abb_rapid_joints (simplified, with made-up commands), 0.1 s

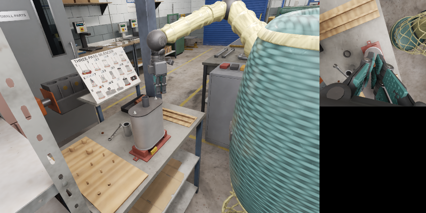R joints 143 65 40 134 -75 -77 -160, 518 -306 284, 0 1 -100, -61 79 1, 6. Torso joints 750. Base. Camera 240 414 627, 32 -81 -49, -94 -33 -7
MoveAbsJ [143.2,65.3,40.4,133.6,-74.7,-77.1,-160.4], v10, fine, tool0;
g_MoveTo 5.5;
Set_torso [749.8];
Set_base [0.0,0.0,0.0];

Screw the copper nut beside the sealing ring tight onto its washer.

MoveAbsJ [142.8,64.6,40.5,133.1,-74.6,-76.6,-160.3], v30, fine, tool0;
g_MoveTo 0.4;
Set_base [0.1,0.0,0.0];
